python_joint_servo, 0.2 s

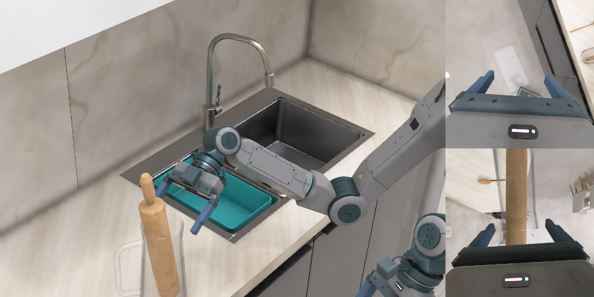R joints 37 -3 87 40 -80 -40, 759 -77 280, 54 67 -50, -77 63 1, 110. L joints -7 137 140 -95 43 86, 439 374 399, 41 15 -90, 34 -94 0, 110. Torso joints 923. Camera 785 1169 1342, -8 -81 -57, -100 8 3
right.servo_j([0.651, -0.047, 1.520, 0.706, -1.398, -0.701])
right.gripper.move(0.110)
left.servo_j([-0.122, 2.391, 2.436, -1.658, 0.757, 1.495])
left.gripper.move(0.110)
torso.move(0.923)

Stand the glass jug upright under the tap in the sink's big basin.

right.servo_j([0.671, -0.093, 1.423, 0.668, -1.333, -0.746])
left.servo_j([-0.121, 2.392, 2.437, -1.657, 0.757, 1.495])
